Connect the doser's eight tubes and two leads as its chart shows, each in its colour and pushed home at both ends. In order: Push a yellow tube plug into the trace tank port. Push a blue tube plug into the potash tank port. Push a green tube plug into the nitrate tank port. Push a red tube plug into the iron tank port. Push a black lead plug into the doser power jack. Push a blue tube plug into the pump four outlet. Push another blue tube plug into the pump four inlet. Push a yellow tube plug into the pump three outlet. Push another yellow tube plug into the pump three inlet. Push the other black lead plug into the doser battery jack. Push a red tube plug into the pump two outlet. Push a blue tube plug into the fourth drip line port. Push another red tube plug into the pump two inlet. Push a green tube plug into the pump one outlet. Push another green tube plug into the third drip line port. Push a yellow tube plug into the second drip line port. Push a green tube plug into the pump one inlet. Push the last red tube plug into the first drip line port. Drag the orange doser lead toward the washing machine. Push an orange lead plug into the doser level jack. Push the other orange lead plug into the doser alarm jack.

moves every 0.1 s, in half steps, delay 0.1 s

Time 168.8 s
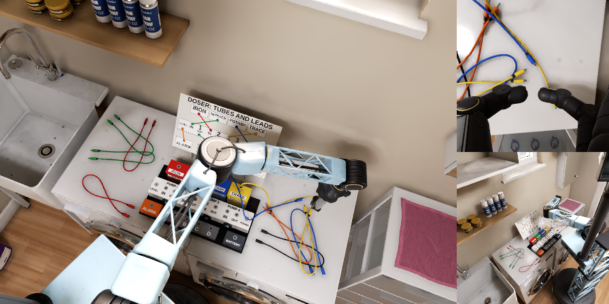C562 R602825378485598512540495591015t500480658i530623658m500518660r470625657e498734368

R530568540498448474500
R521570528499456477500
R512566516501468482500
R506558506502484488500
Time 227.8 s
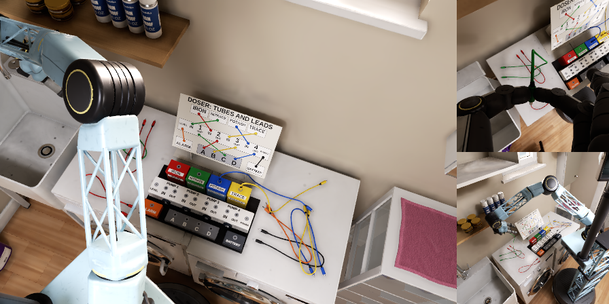C562 R384727436545585526557495418003t500484657i530595676m500511660r470601674e441637354

R505556540527494472500
R506556538527494472500
R505556537527494472500
R505556537527494472500
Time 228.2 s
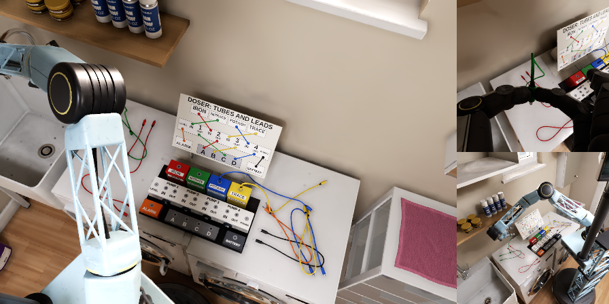C562 R385737444558571539558497419003t500484657i530595676m500511660r470601674e433643357

R506558535524496472500
R507564520517496482500e465552522
R507576504e485548524
R516594493505500496500e486552524
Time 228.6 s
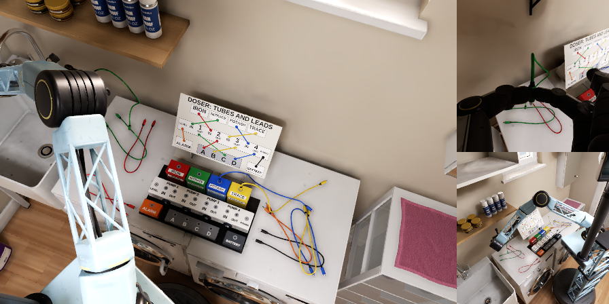C562 R386749451567554550560499420003t500484657i530595676m500511660r470601674e423653361

R524608486507502492500e482560524
R545600468509504489500e494546519
R572576449510504485500e507524513
R594548433512504486500e518502505
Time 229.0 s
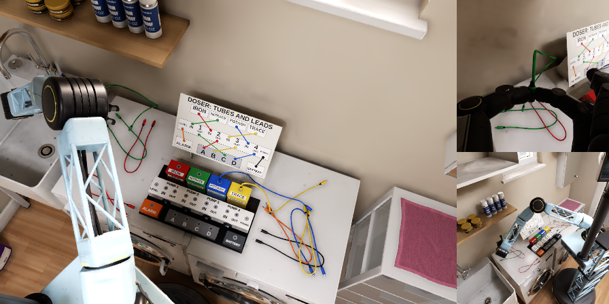C562 R391770448571548552559500419003t500484657i530595676m500511660r470601674e420664366

R603534427510506485500e521496503
R604528428510508485500e521496503
R602530428510508483500e518502505
R603530427510508483500e516512509
